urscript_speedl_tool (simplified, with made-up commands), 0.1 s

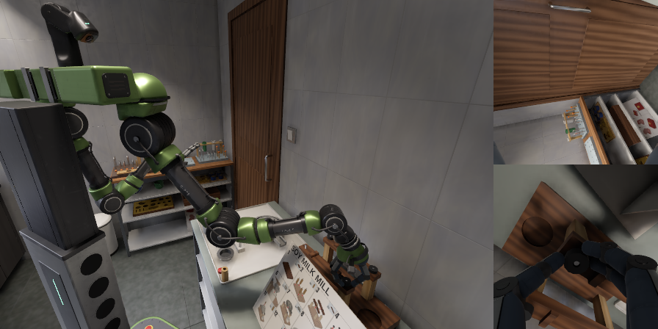R 322 631 570, 0 100 0, -94 0 33, 24, tips 0 -22 143, 12 15 145, -12 23 146. L -303 464 1257, 66 33 67, -26 94 -20, 126, tips 0 103 127, 12 -102 129, -12 -102 129. Base. Camera 805, 0 36 93, 100 1 0

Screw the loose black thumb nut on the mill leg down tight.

right: speedl(in_tool([-0.005, -0.008, 0.000, 0.00, 0.00, 0.00]), a=5)
right: rq_move(204)
right: set_thumb([0.000, 0.040, -0.010])
right: set_index([0.000, -0.030, -0.010])
right: set_middle([0.000, 0.000, 0.000])
left: speedl(in_tool([0.000, 0.000, 0.000, 0.00, 0.00, 0.00]), a=5)
left: rq_move(0)
left: set_thumb([0.000, 0.000, 0.000])
left: set_index([0.000, 0.000, 0.000])
left: set_middle([0.000, 0.000, 0.000])
set_base([0.000, 0.000, 0.00])
